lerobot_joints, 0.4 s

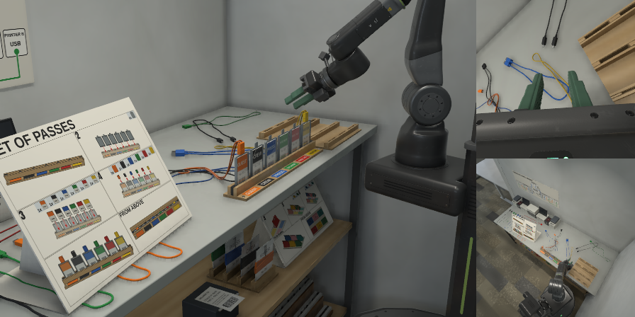R joints -42 9 123 78 -17 -31, 392 197 1050, 75 29 -59, -1 -89 -45, 34. Torso joints 493. Base. Camera -723 1481 1413, 69 -65 -31, -69 -73 0
{"j1.pos": -42.4, "j2.pos": 9.0, "j3.pos": 122.8, "j4.pos": 78.5, "j5.pos": -17.5, "j6.pos": -30.6, "grip.pos": 31, "t1.pos": 493.4, "forward.pos": 0.0, "left.pos": 0.0, "turn_left.pos": 0.0}

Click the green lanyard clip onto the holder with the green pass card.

{"j1.pos": -30.7, "j2.pos": 18.0, "j3.pos": 114.1, "j4.pos": 68.2, "j5.pos": -2.1, "j6.pos": -12.6, "grip.pos": 31, "t1.pos": 493.4, "forward.pos": 0.0, "left.pos": 0.0, "turn_left.pos": 0.0}
